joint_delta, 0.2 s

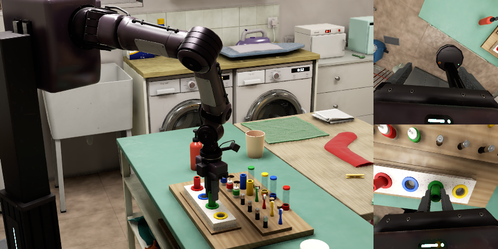R joints 73 76 -123 103 -41 -14 123, 309 -397 90, 0 0 -100, -19 -98 0, 21. L joints -1 135 22 124 -73 46 141, 369 299 534, 0 0 -100, 0 -100 0, 110. Torso joints 921. Base. Camera -718 -1385 809, 65 69 -32, 72 -69 -3

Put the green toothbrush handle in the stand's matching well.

R488489498487514502499479 B500500500
